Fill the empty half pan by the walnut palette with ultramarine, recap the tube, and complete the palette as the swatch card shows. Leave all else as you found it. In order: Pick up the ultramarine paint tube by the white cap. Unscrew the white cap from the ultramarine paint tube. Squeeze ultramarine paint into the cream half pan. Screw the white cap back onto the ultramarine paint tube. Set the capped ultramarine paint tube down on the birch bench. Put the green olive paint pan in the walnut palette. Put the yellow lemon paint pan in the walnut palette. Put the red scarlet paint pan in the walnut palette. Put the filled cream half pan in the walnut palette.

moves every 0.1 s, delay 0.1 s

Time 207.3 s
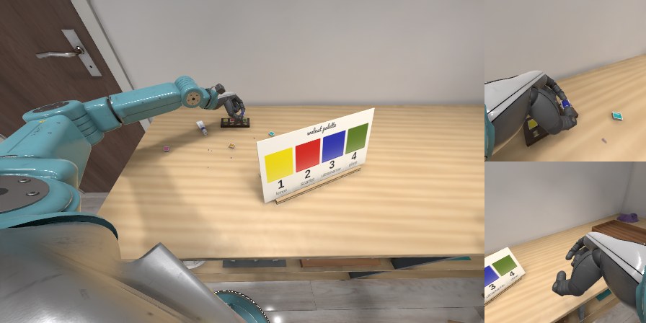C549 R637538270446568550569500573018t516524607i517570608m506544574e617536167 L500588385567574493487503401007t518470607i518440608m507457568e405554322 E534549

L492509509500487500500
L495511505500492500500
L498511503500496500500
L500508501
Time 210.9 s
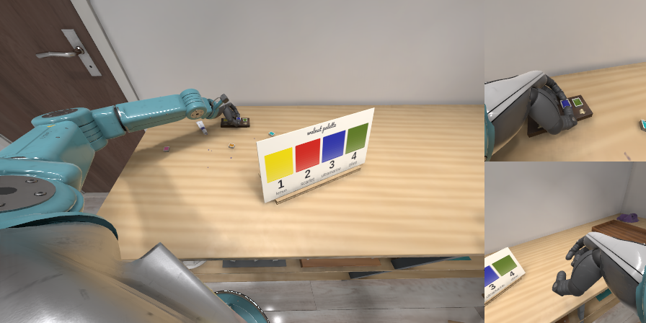C549 R637538270446568550569500573018t516524607i517570608m506544574e617536167 L498597389567574502502501400008t518470606i518438608m507457572e406557322 E534549

Lt499501500i499496500
Lt499501500
L500501500i499497500
L500499500t499501501
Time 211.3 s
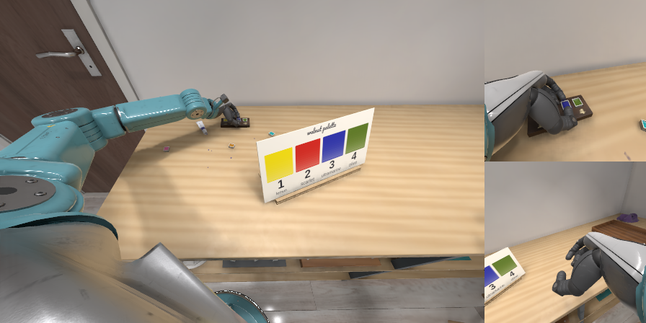C549 R637538270446568550569500573018t516524607i517570608m506544574e617536167 L498597389567575502502501400010t518471606i518435607m507457574e406557322 E534549

L499497499t499501501i500498501m499500501
L499494498t499504501i500497501
L498492495i500499500
L498492492t500502500
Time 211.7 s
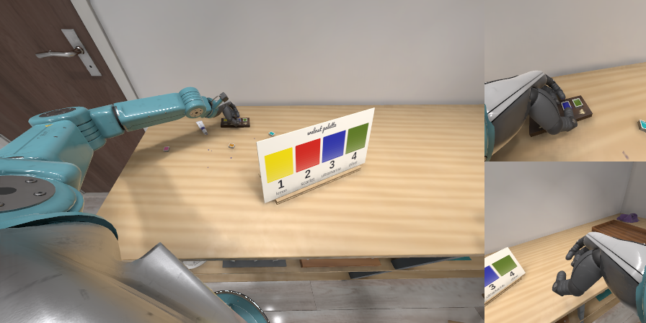C549 R637538269447568550569500573018t516524607i517570608m506544574e617536167 L497596388567575502502500400014t517473607i517432608m506457575e406556321 E534549

L498495494
hold
hold
hold
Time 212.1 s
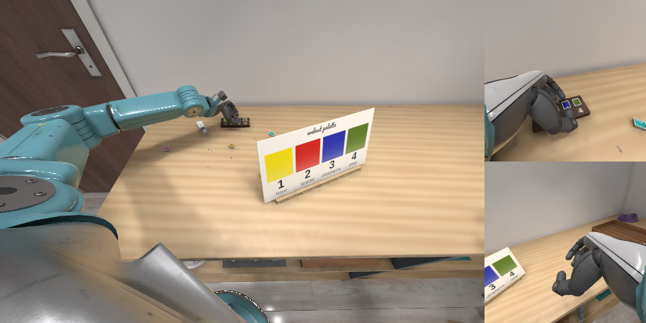C549 R637538269447568550569500573018t516524607i517570608m506544574e617536167 L497594387567575502502500400015t517474607i517432608m506457575e404555320 E534549

hold
hold
hold
hold
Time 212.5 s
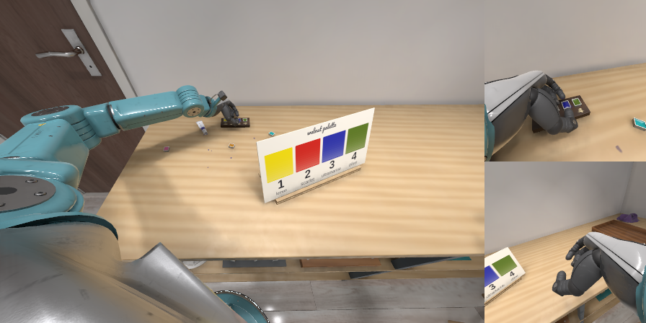C549 R637538269447568550569500573018t516524607i517570608m506544574e617536167 L497594387567575502502500400015t517474607i517432608m506457575e404555320 E534549

hold
hold
L500496499t500503500i500497500
L499492498t500508501i499491500
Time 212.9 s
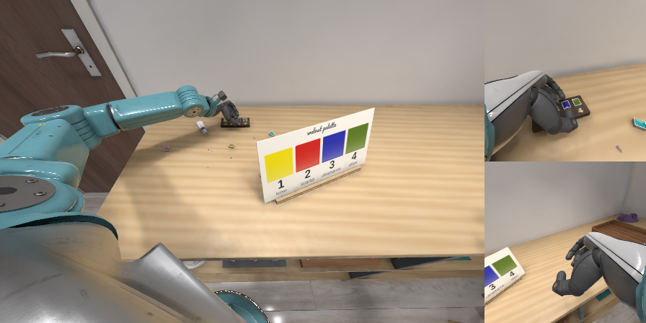C549 R637538269446568550569500573018t516524607i517570608m506544574e617536167 L497593386567575502502500400015t517474607i517432608m506457575e404555320 E534549

L498485495t499509501i498489501
L496478491t498509501
L494473486i499496501
L493472481
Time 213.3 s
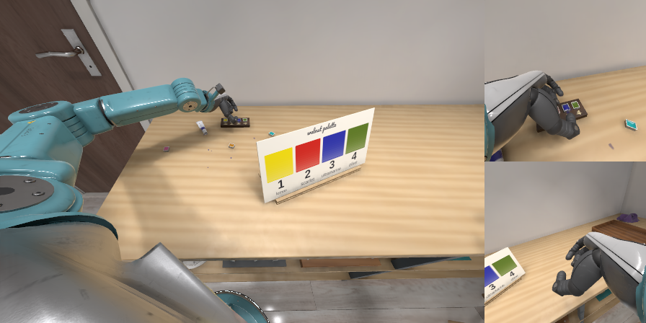C549 R637538269446568550569500573018t516524607i517570608m506544574e617536167 L495585383567575502502501400031t515484608i516421609m506457575e401551319 E534549

L491473477500500500500t500501500
L490475475
L490480476
L492484479
